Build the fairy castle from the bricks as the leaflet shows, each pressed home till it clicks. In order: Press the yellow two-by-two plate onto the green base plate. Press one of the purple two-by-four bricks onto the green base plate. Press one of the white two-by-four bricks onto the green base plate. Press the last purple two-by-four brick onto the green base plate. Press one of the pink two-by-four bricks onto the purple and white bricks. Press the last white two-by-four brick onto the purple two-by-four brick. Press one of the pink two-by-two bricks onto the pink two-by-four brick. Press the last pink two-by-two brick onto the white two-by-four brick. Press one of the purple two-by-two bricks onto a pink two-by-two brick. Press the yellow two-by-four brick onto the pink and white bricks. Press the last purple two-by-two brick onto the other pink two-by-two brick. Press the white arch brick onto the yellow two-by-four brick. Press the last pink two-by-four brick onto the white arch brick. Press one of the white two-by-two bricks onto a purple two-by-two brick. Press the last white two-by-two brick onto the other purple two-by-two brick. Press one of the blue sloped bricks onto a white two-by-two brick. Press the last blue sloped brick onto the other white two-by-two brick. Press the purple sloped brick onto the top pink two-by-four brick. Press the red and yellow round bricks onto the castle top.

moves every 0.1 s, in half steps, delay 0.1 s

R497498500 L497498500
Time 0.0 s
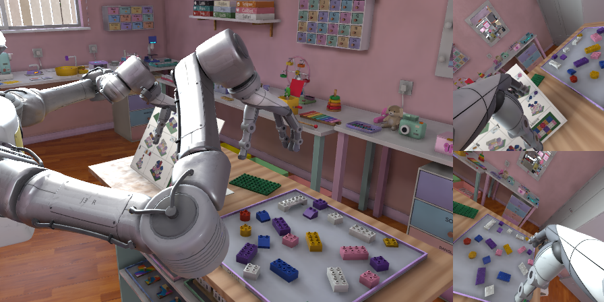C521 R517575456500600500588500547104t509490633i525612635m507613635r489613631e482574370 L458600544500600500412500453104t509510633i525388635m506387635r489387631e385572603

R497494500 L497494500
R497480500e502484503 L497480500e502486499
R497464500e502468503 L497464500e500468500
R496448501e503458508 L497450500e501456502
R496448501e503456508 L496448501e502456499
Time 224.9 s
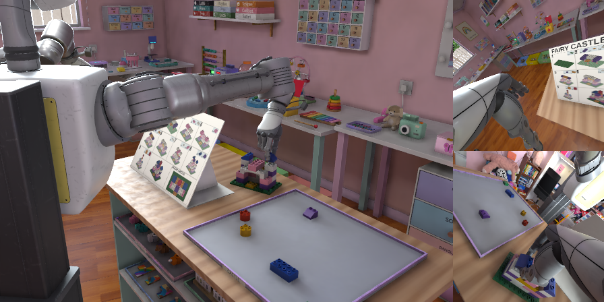C521 R535628577500600500447500415013t515529634i516570635m507548568r488546560e528550521 L381578583500600500490500401104t509510633i525388635m506387635r489387631e291549556

R498512497t504541482
R498504497t504541482
R498500497t504541482
Rt504541482
Rt504541482
Rt504541482
R498504497t504541482
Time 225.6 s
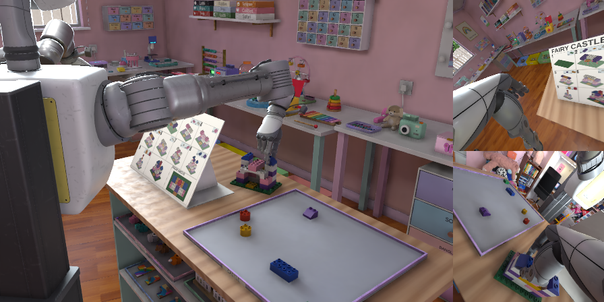C521 R534630577500600500447500415013t515529634i516570635m507548568r488546560e527552522 L381578583500600500490500401104t509510633i525388635m506387635r489387631e291549556

R498512497t504541482
R498520497t504541482
R498528497t504541482e486514515
R499530498t505541482e485514516
Rt505541481e488522514
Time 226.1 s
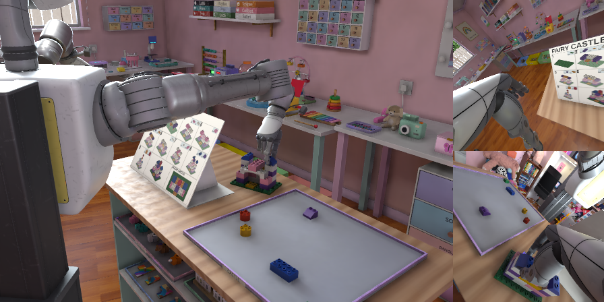C521 R534631577500600501447501415013t515529634i516570635m507548568r488546560e527552522 L380578583500600500490500401104t509510633i525388635m506387635r489387631e291549556

Rt505541482
Rt505540482
Rt505540482
R499516496t502522493i504477492
R499504496t500501500i500500501
R499498496t500500499i500501500
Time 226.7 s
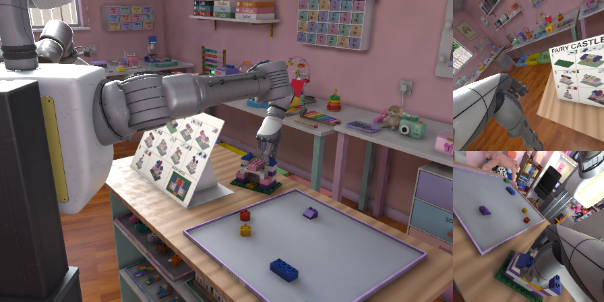C521 R534632577500600500447500415014t515529633i516570635m507548568r488546560e526553523 L380578583500600500490500401104t509510633i525388635m506387635r489387631e291549556

Rt500501500i500501500
Rt500501500
Rt500499500i500501500
R498490497t499496500i500504500m500500501r500500501
R496478498t499492500i501510500m500499506r500498505
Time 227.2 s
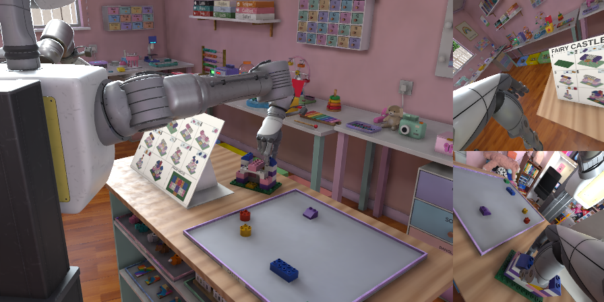C521 R535632577500600500447500415018t515526633i516573635m507548568r488546560e527552522 L381578583500600500490500401104t509510633i525388635m506387635r489387631e291549556

R498462497t498490500i500511500r501497507
R500446493500504500500m500500507r501498507
R505444484500514500500i500503500m499500506r500499506e509468486
R509458473500526500500m499500505r500500504
R513474465500534500500m500500503
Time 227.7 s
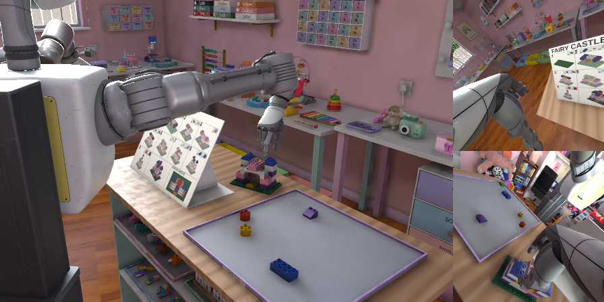C521 R535621575500600500442500419033t513516633i516585635m507547578r489543569e529546519 L381578583500600500490500401104t509510633i525388635m506387635r489387631e291549556

R515484461500538500500m500500502
R517488460498538501500t500501501r500500501
R515490461498538501500
R515492461500538500500
R514494459500540500500
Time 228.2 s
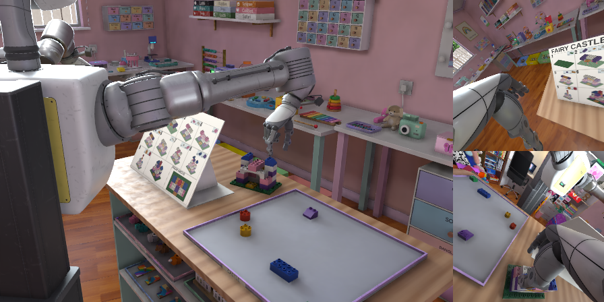C521 R540618566500600499418500443033t513516634i516585635m506547580r489543571e537542506 L381578583500600500490500401104t509510633i525388635m506387635r489387631e291549556

R514496459501540502500e521484451
R515498461501538502500
R517498460500538500500
R516498458500538500500
R515502461501538502500
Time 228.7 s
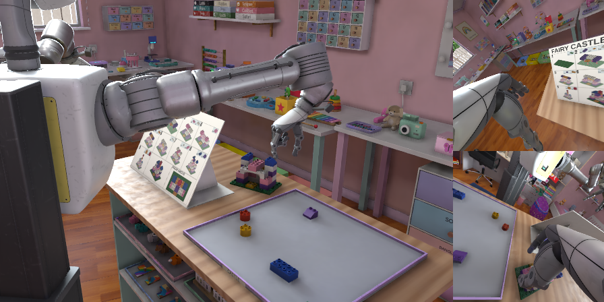C521 R545618556500600499403500475033t513517634i516585635m506547580r489543571e543537491 L381578583500600500490500401104t509510633i525388635m506387635r489387631e291549556

R515510461501538502500
R515516461500538500500
R515518461500538500500
R515520461500540500500
R517520460500538500500
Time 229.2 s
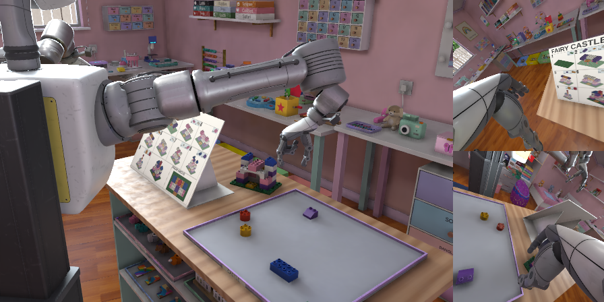C521 R549622546500600499401500510033t513517634i516585635m506547580r489543571e547534476 L381578583500600500490500401104t509510633i525388635m506387635r489387631e291549556

R517520460502538499500
R515522461502538499500
R514524459500538500500
R515524461501538502500
R515528461502538499500
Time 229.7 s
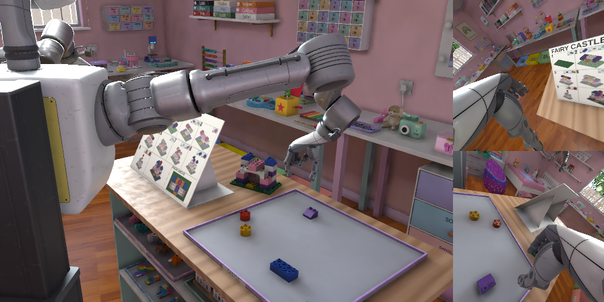C521 R554628536500600499410500544033t513517634i516585635m506547580r489543571e548531464 L381578583500600500490500401104t509510633i525388635m506387635r489387631e291549556

R515530461502538499500
R515532461500538500500
R515532461500538500500
R513532465500534500500
R510526470502528499500
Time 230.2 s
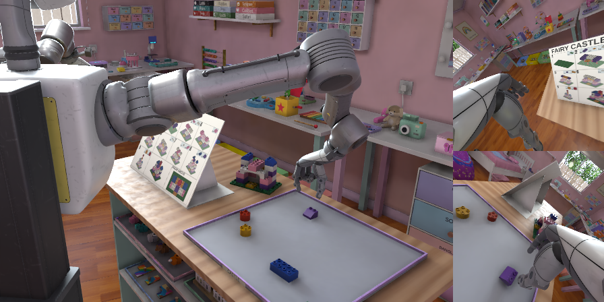C521 R559637526500600499431500572033t513517634i516585635m506547580r489543571e547529455 L381578583500600500490500401104t509510633i525388635m506387635r489387631e291549556

R507520480502520499500
R505512486500514500500
R501506492
R499500496500502500500
R498498497
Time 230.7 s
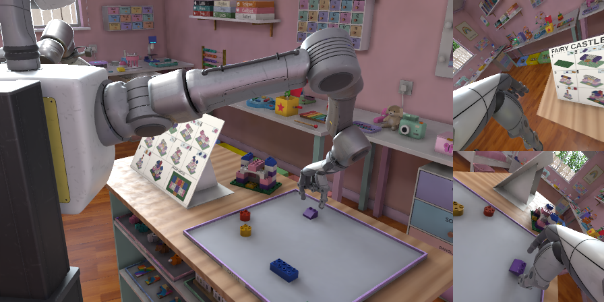C521 R561642522500600500441500581033t513517634i516585635m506547580r489543571e547529453 L381578583500600500490500401104t509510633i525388635m506387635r489387631e291549556

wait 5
R500498500
hold
hold
hold
R497510500500502500500t501502500i500497500
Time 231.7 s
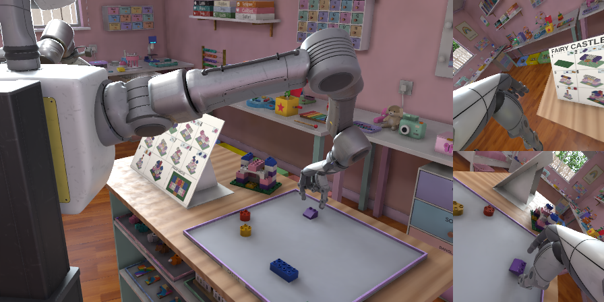C521 R561642522500600500442500581033t513517634i516585635m506547580r489543571e547529453 L381578583500600500490500401104t509510633i525388635m506387635r489387631e291549556

R497524500500504500500t501504500i500495500
R497530500502504499500
R497530500t501504500i500495500e506524508
R499524498500502500500t501504500i500495500e505526504
R498518494t501504500i500495500e504520502
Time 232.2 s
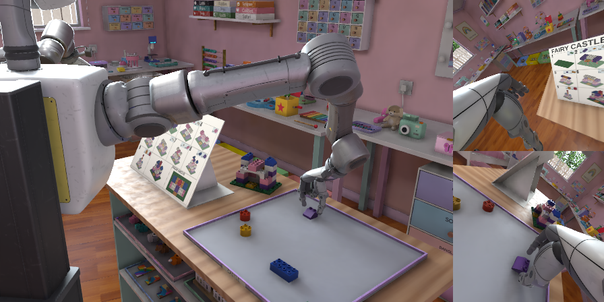C521 R561647523500600500443500582026t514521634i516580635m506547580r489543571e548532456 L381578583500600500490500401104t509510633i525388635m506387635r489387631e291549556

R497506500t501504500i500495500
Rt501505500i500495500
Rt501505500i500495500
Rt501505500i500495500
Rt500506499i500494499
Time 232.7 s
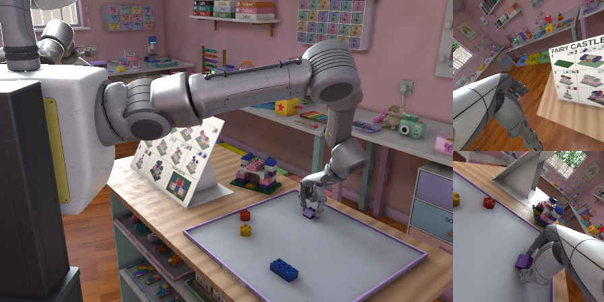C521 R560650523499600500444500583017t515527634i517573636m506547580r489543571e548534456 L381578583500600500490500401104t509510633i525388635m506387635r489387631e291549556

R499498498t502522493i503478492m500500497r500500497
Rt504537485i506464484
R499496498t505542480i507459479m500500496r500500497
R499488498t505543480m500500497r500500497
R499478498t505542481i507459479m500500497r500500497
R498468497t505541481m500500497r500500497
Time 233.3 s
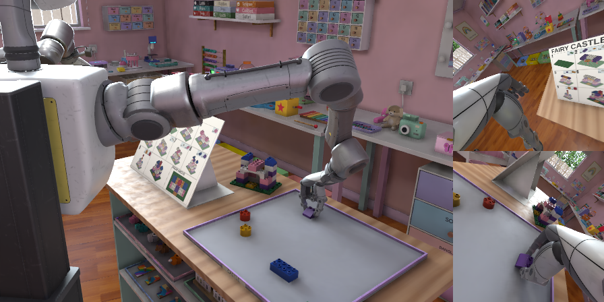C521 R561650523499600500444500583012t515531634i518571635m507547576r489543568e548534455 L381578583500600500490500401104t509510633i525388635m506387635r489387631e291549556

R496460498t505541481i507458478m500500497r500501497
R497464500t505541480m500500497r500501497
R499478498t505541481m500500497r500501497
Rt505541481m500500497r500501497
Rt505541481m500501497
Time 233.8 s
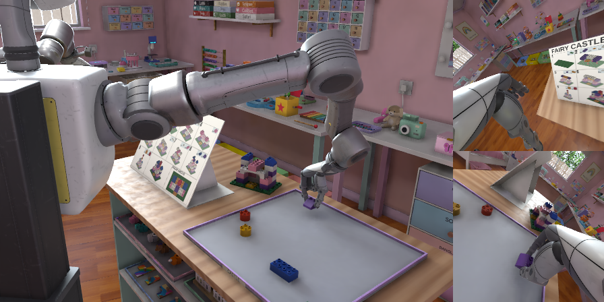C521 R561642523500600500444500583012t515531634i517572635m507547571r489544563e547529453 L381578583500600500490500401104t509510633i525388635m506387635r489387631e291549556

Rt505541481r500501499
R496492501t504541481r500502499
R494482505500498500500t504541481i508457478
R486466515502496499500t504541481
R473450533500492500500t504541481
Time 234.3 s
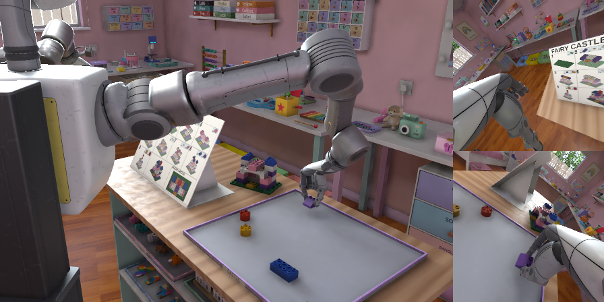C521 R560641523499600500444500583013t515531634i517572635m507548568r489547560e547529452 L381578583500600500490500401104t509510633i525388635m506387635r489387631e291549556

R460440550500490500500t504541481
R451436565500486500500t504541481
R444438572500484500500t504541481
R442442576500484500500t504541481
R444450575502486499500t504541481
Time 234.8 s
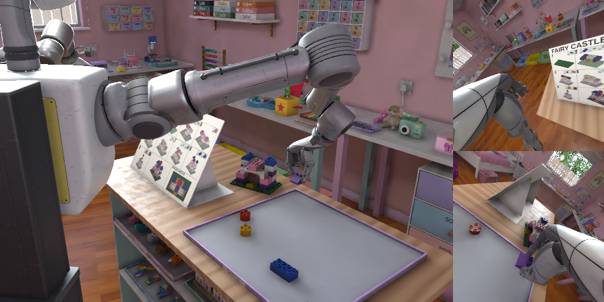C521 R550627537500600500435500576013t515531634i517572635m507548568r489547560e546526453 L381578583500600500490500401104t509510633i525388635m506387635r489387631e291549556

R446462571502486499500t504541481
R444474572500484500500t504540481
R441488578501484502500t504540481
R438498584501482502500t504541481
R437510583502482499500t504540481e500548583
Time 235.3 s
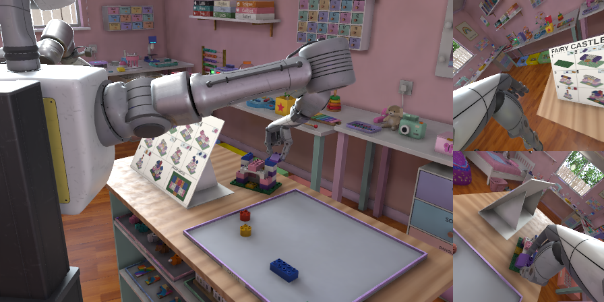C521 R536618557500600499425500566013t515531634i517572635m507548568r489547560e548533463 L381578583500600500490500401104t509510633i525388635m506387635r489387631e291549556

R442516576502484499500t504540481e494542582
R452520562502488499500t504540481
R464518542500492500500t504540481
R477514525500494500500t504540481
R487506512t503540481
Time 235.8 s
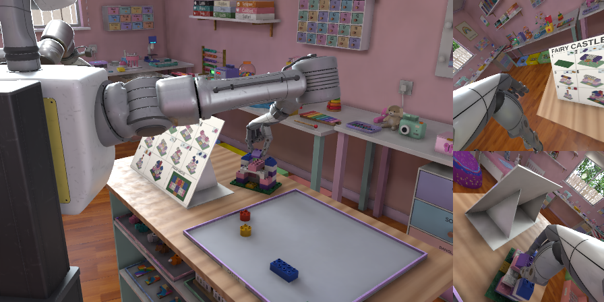C521 R523623575500600499417501556013t515531634i517572635m507548568r489547560e547544482 L381578583500600500490500401104t509510633i525388635m506387635r489387631e291549556

R494502505t503540482
R496498501503500500500t503540482
Rt503540482
Rt503540481
Rt503540481
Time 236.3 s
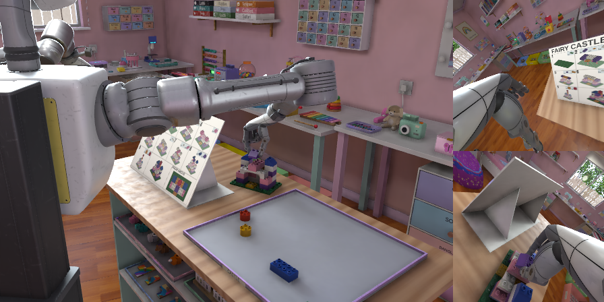C521 R521624578500600500416500555013t515531634i517572635m507548568r489547560e547545484 L381578583500600500490500401104t509510633i525388635m506387635r489387631e291549556

Rt503540482
R499504498t503540482
R499514496500498500500t503540482
R499522496t503540481
R498522497t503540481
R498518497t503540481
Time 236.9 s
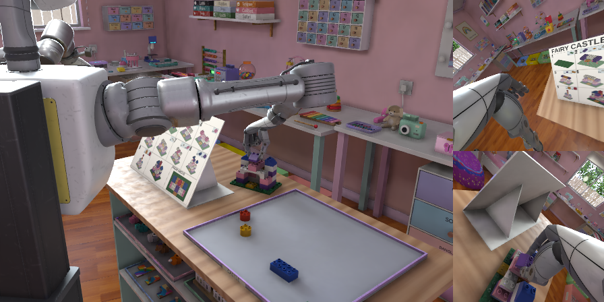C521 R521628577499600500416500554013t515531634i517572635m507548568r489547560e547547484 L381578583500600500490500401104t509510633i525388635m506387635r489387631e291549556

R498514497t503540482
R497508500t503540482
R497502500t503540481
Rt503540481
Rt503540481
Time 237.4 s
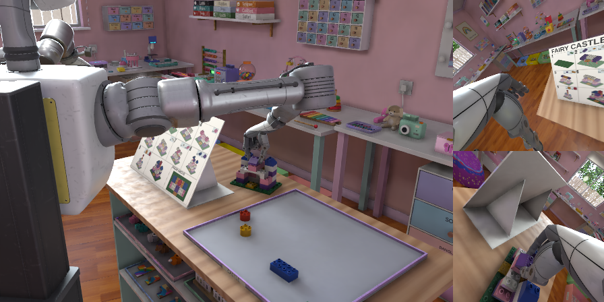C521 R521630577499600500416499554013t515531634i517572635m507548568r489547560e546549485 L381578583500600500490500401104t509510633i525388635m506387635r489387631e291549556

Rt503540482
R498504497t502540482
R498512497t502540482
R498520497t502540481
R498526497t502540482
R499524498t505542480i508458479
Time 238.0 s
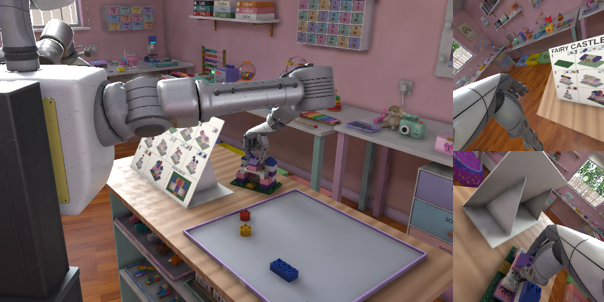C521 R521632577499600501416499554013t515531634i517571635m507548568r489547560e546549485 L380578583500600500490500401104t509510633i525388635m506387635r489387631e291549556

R499524498t505542480
Rt505542480
Rt505542481
Rt505542481
R500518497t502525492i504475492
R500506497t500502500i500497500
R500500497t500499500i500501500
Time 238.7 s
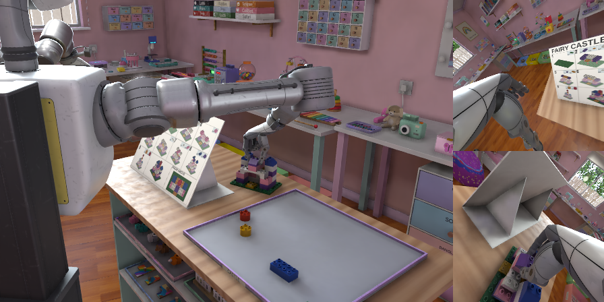C521 R521632577500600500416499554013t515530634i516571635m507548568r489547560e546550486 L380578583500600500490500401104t509510633i525388635m506387635r489387631e291550556

hold
Ri500501500
R498498497t500500499
R498490497t499496500i500503500
R498478497t498490500i500508500m500499505r500498505
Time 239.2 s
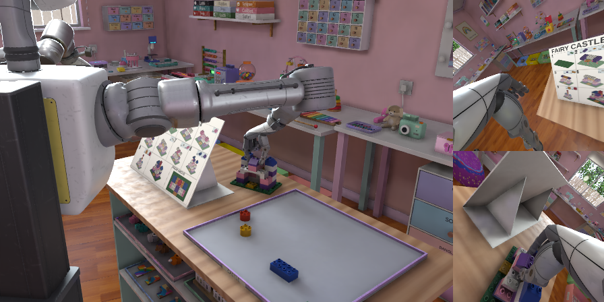C521 R521632577499600500416500554017t515528633i516574635m507548568r489547560e546550485 L381578583500600500490500401104t509510633i525388635m506387635r489387631e291549556

R496462495500498500500t498489501i500513500m500498508r500497507
R496444491499494498500i500509500m500498508r500497507
R495442476499488498500i500503500m500500506r500499506
R491454454500476500500m500501504e503474480
R486470438500466500500r500500503e503478478
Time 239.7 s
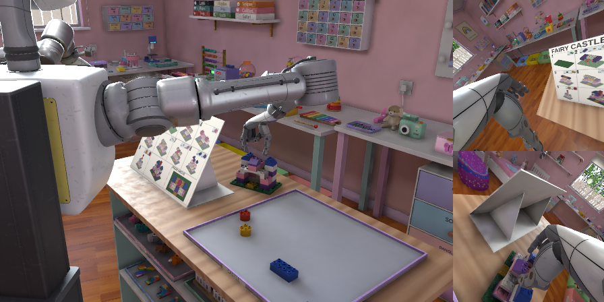C521 R521621574500600500413500549033t513516634i516586635m507546578r489544569e547545482 L381578583500600500490500401104t509510633i525388635m506387635r489387631e291549556

R486482428500462500500e503482475
R486492425498462501500m500500501
R484496426498460501500
R484504426498460501500
R484516426498460501500
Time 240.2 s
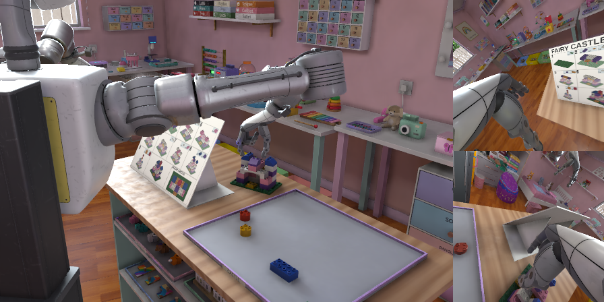C521 R518618556500600501401500516034t513516634i516585635m507547580r489544571e548539474 L381578583500600500490500401104t509510633i525388635m506387635r489387631e291549556

R484528426498460501500
R484534426500460500500
R485538424499460498500
R483538425497460500500
R484542426498460501500
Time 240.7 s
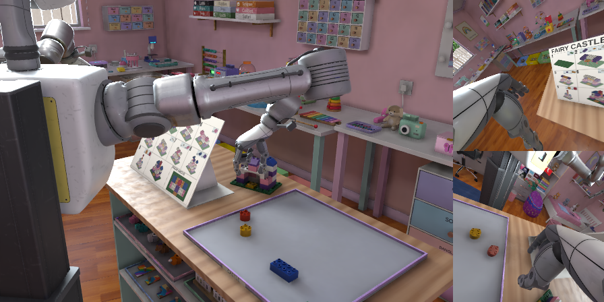C521 R514626537500600501402501481034t513516634i516585635m507547580r489544571e549538468 L381578583500600500490500401104t509510633i525388635m506387635r489387631e291549556

R486548428500462500500
R486550432500464500500
R486544442499470498500
R490534457497478500500e500508510
R492522473500486500500e500510510
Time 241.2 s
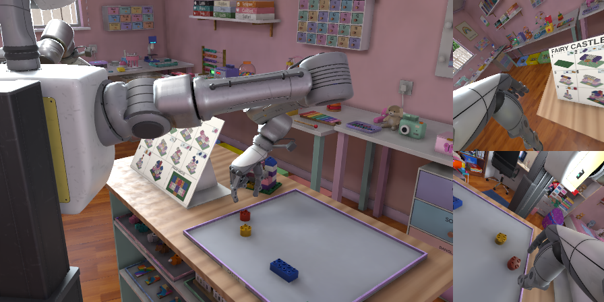C521 R511638520500600500413500451034t513516634i516585635m507547580r489544571e549540466 L381578583500600500490500401104t509510633i525388635m506387635r489387631e291549556

R495512486500492500500e501508504
R497506490500496500500
hold
hold
hold
R497512500499498498500t500502500i500497500
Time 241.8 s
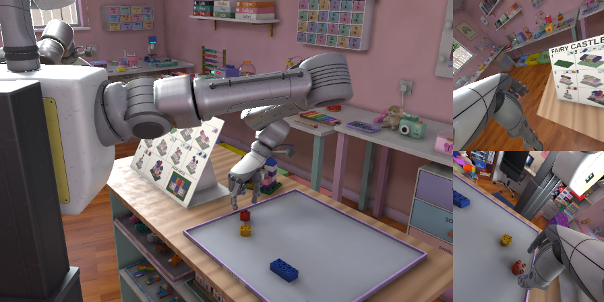C521 R510641517500600500416500446034t513516634i516585635m507547580r489544571e549541466 L381578583500600500490500401104t509510633i525388635m506387635r489387631e291549556

R497526500t501504500i500495500
R497534500i500495500
R499534498t501504500i500495500
R498524497t501504500i500495500
R498514497t501504500i500495500
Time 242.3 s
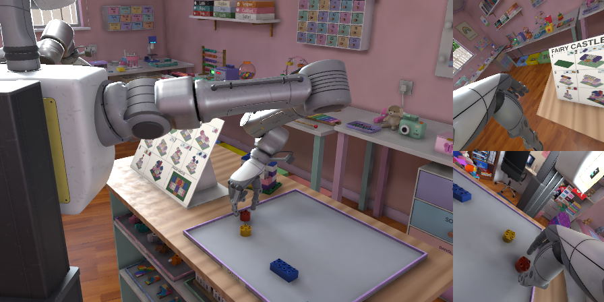C521 R510648518500600499416500446027t514520634i516580635m507547580r489544571e549545469 L381578583500600500490500401104t509510633i525388635m506387635r489387631e291549556

Rt501504500i500495500
Rt501504500i500495500
Rt501505500i500495500
Rt501505500i500495500
Rt500501500i500497500
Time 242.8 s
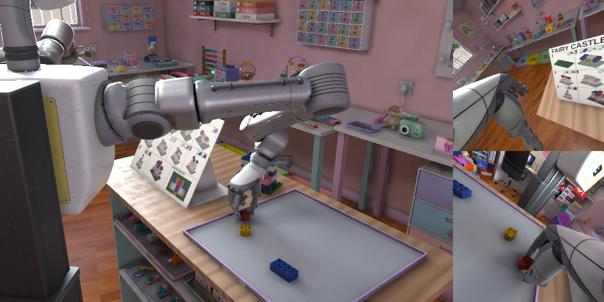C521 R510650517500600500416500446017t515526634i516573636m507547580r489544571e549547469 L381578583500600500490500401104t509510633i525388635m506387635r489387631e291549556

Rt501515496i502484495m500500499r500500499
R497496500t503532489i505469487m500500496r500500497
R497494500t505543480i508459478
R499484498t505542481i506460479m500500497r500500497
R499472498t505542481i503459479m500500497r500500497
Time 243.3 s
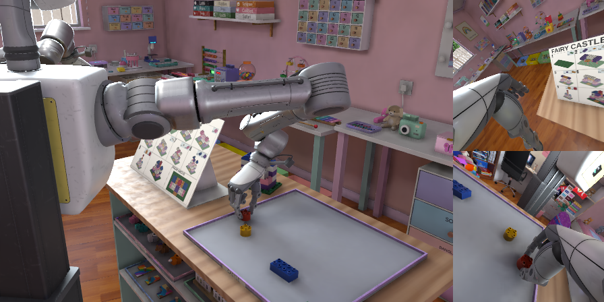C521 R510649518500600500416500446013t515529634i519570635m507547576r489544568e549546469 L381578583500600500490500401104t509510633i525388635m506387635r489387631e291549556

R499462498t505541481i507459479m500500497r500500497
R498462497t505541481m500500497r500500497
R498474497t505541481m500500497r500501497
Rt505540481m500500497r500501497
Rt505540481m500500497r500501497
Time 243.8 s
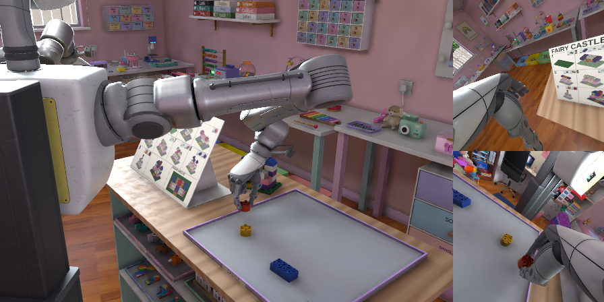C521 R510642517500600500416500446012t515530634i516571635m507547572r489544563e549542467 L381578583500600500490500401104t509510633i525388635m506387635r489387631e291549556

Rt505540481m500500497r500501498
R498496497t505540481i509458478m500501498
R497486490500496500500t505540481r500502499
R497476480500492500500t505540482m500501499
R497470452500482500500t505540482
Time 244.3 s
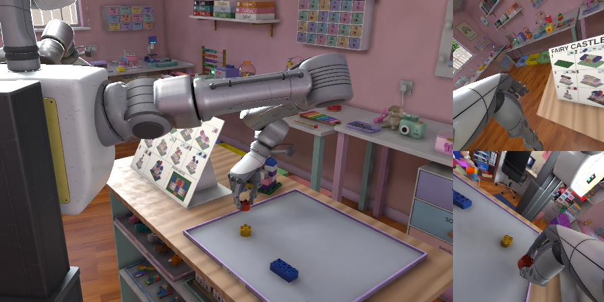C521 R510640516500600500417500444013t515530633i516571635m507548568r489546561e549541466 L381578583500600500490500401104t509510633i525388635m506387635r489387631e291549556

R497470427500474500500t505540482
R497484420500472500500t504540481
R498500428500474500500t504540481
R498508451498482501500t504540482
R498508471498490501500t504540482
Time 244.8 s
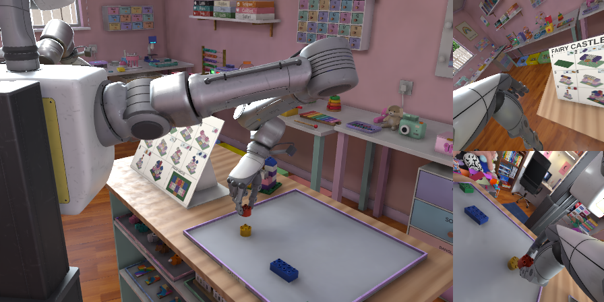C521 R510637500500600500431500427013t515530634i516571635m507548568r489547560e548533458 L381578583500600500490500401104t509510633i525388635m506387635r489387631e291549556

R499506486t504540482
R500502493499498498500t504540482
Rt504540482
Rt504540482
Rt504540482
Rt504540482
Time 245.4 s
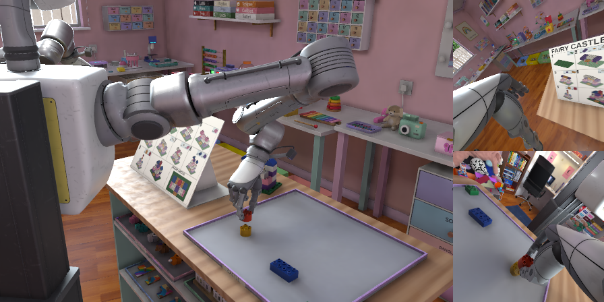C521 R510638497500600499434500425013t515530634i516571635m507548568r489547560e548532457 L381578583500600500490500401104t509510633i525388635m506387635r489387631e291549556

R496500498t504540482
R496510498t504540482
R499520498502502499500t504540482
R499524498t504540482
R499522498500502500500t504540482
R497516500t504540482
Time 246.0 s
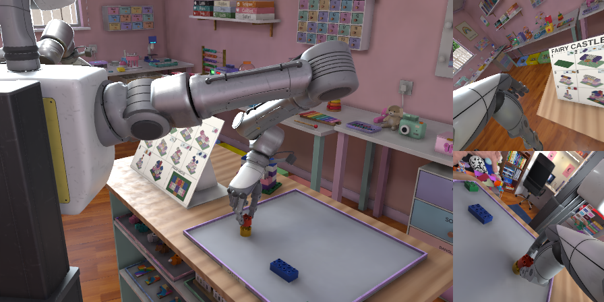C521 R510642497500600500433500426013t515530634i516571635m507548568r489547560e548535458 L381578583500600500490500401104t509510633i525388635m506387635r489387631e291549556

R499510498t503540482
Rt503540482
Rt503540482
Rt503540482
Rt503540482
R498500497t503540482
R498508497t503540482
R498516497t503540482
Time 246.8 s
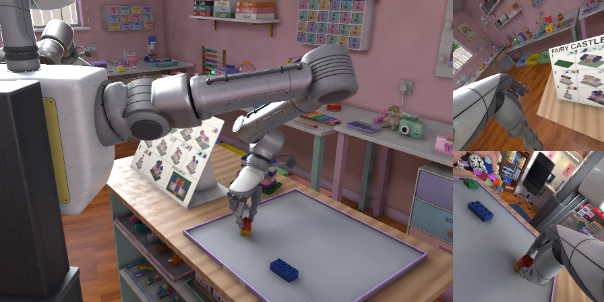C521 R510644497500600500432500426013t515530634i516571635m507548568r489547560e549537459 L381578583500600500490500401104t509510633i525388635m506387635r489387631e291549556

R499522498t503540482
R499522498t503541482
R499522498t505541481i508459479
R499522498t505541481i508459480
Rt505541481
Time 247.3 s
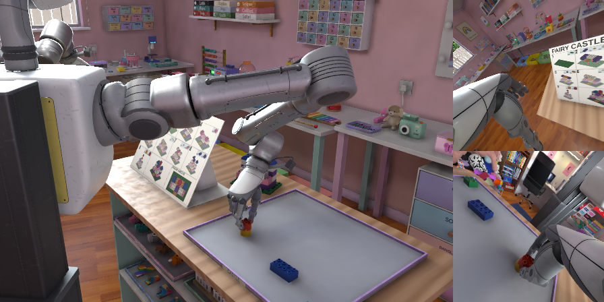C521 R510646497501600500432500426013t515530633i516570634m507548568r489547560e549538460 L380578583500600500490500401104t509510633i525388635m506387635r489387631e291549556

Rt505541482
R498520497t505541482
R498510497t505541482
R498500497t505541482
R499488498t505541482
R499474498t505541482
R500452503500502500500t505540482i508458479
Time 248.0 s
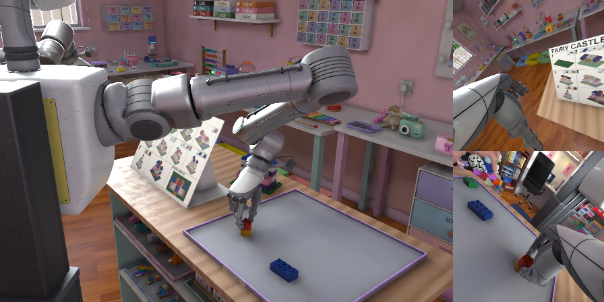C521 R510645497500600500432500426013t515530633i517571635m507548568r489547560e549537459 L381578583500600500490500401104t509510633i525388635m506387635r489387631e291549556

R498436511500506500500t505540482
R503434538500518500500t505540482
R509440561500528500500t505540482
R512450579500536500500t505540482
R513460583501538502500t505540482
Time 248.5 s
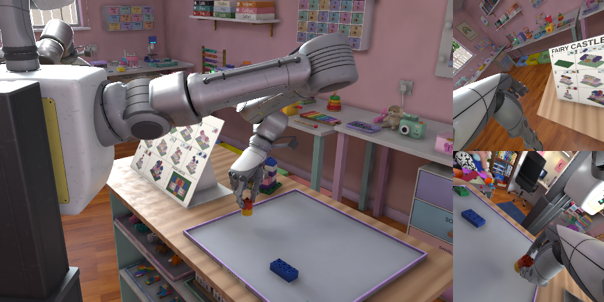C521 R511631504500600500424500435013t515531633i516571635m507548568r489547560e547530457 L380578583500600500490500401104t509510633i525388635m506387635r489387631e291549556

R513466583501538502500t505540482
R513466583500538500500t505540482
R512468582500538500500t505540482e503514533
R512468582502538499500t505540482e501512534
R512470582502538499500t505540482e500510533
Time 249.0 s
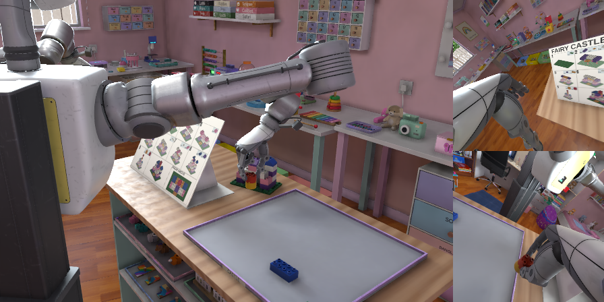C521 R515621527500600499407499464013t515531633i516571635m507548568r489547560e548533463 L381578583500600500490500401104t509510633i525388635m506387635r489387631e291549556

R512470582502538499500t505540482e500514533
R513468580502538499500t505540482
R512470582502538499500t505540482
R512480582502538499500t505540482
R512490582502538499500t504540482
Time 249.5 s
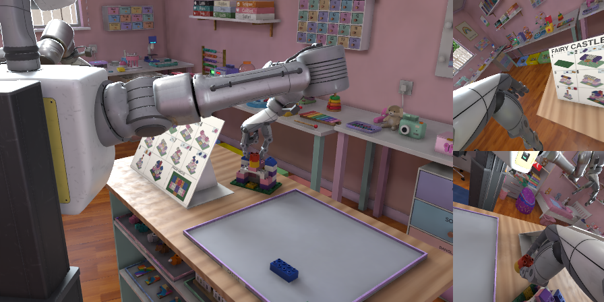C521 R519614549500600499400500498013t515531633i516571635m507548568r489547560e548536471 L381578583500600500490500401104t509510633i525388635m506387635r489387631e291549556

R513500580502538499500t504540482
R513504580502538499500t504540482
R512510579503538498500t504540482
R510516576503536498500t504540482
R508520564502530499500t504540482e490522540
